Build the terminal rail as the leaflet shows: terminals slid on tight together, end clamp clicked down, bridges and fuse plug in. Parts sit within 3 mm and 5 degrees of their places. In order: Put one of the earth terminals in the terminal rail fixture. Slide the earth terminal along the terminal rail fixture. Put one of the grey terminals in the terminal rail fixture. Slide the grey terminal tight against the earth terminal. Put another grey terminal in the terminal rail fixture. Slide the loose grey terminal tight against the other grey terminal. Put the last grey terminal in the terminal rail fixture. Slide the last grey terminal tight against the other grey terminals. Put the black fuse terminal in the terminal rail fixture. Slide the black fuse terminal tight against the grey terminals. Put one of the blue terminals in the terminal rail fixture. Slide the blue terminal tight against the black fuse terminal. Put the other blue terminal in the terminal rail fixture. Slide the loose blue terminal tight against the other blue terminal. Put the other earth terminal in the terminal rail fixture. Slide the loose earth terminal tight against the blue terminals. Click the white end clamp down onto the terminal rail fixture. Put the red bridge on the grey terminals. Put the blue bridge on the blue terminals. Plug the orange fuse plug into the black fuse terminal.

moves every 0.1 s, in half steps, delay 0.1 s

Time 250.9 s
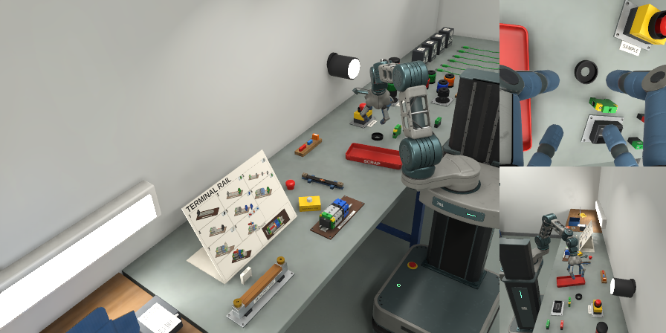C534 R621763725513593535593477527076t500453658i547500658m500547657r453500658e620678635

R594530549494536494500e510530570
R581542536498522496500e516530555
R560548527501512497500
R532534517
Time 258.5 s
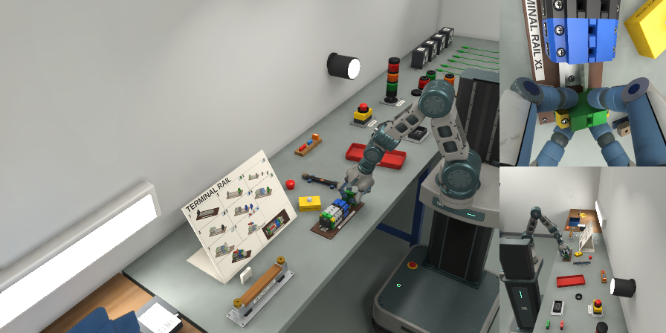C534 R568791614472593523494474596022t500480655i520500655m500520655r480500655e627674579

R489498488
R495500496
R500500500
hold
Rt500513494i479500488m501479488r521500488
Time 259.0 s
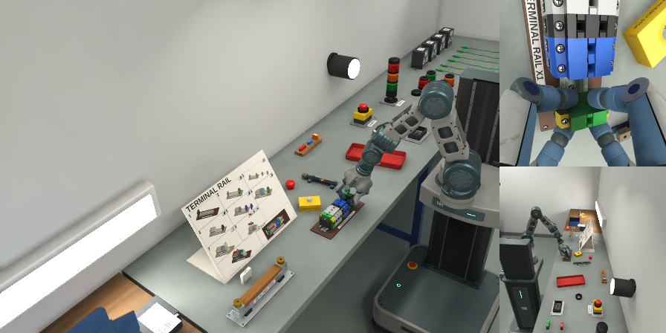C534 R567791613472593523494474596022t500479655i520500655m500520655r480500655e626674578

R499500498t500504498i492500497m500493497r507500497
Rt500499500i501500500m500501500r499500500
R498500496t500497500i503500500m500503500r497500500
R496500497t500495500i505500500m500505500r495500500
R496500497t500481501i519500501m500519501r481500501
R499498498498496501500t500471501i529500501m500528501r471500501
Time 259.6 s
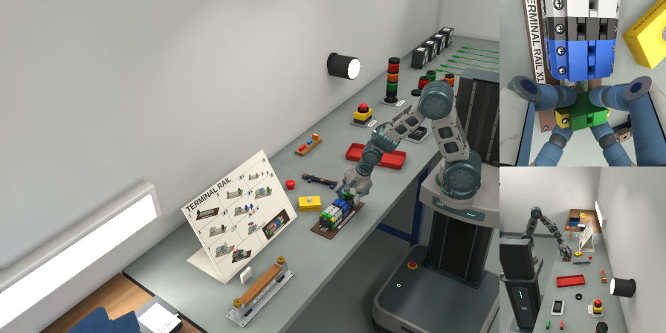C534 R567791613472593523494474596031t500475656i525500656m500525656r475500656e626674578

R503482505490480503500t500480501i521500501m500521501r478500501
R505468513482460505500t500492500i510500500m500511500r489500500
R501470515477448508500m500502500r499500500
R498484505475446509500r501500500
